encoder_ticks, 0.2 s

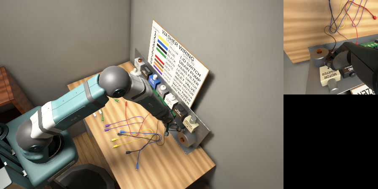R joints 22 52 98 -1 -137, 633 -269 198, 58 -68 -46, 3 58 -82, 0, tips 24 41 123, 16 59 125, 7 45 63. Torso joints 860. Base. Camera 110 -425 1134, 44 40 -80, 73 -68 7
2299,2643,3163,2033,490,0,24,41,123,16,59,125,7,45,63,860,0,0,2048

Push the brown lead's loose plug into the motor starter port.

2310,2581,3270,1978,519,0,19,62,114,21,34,114,7,45,63,860,0,0,2048
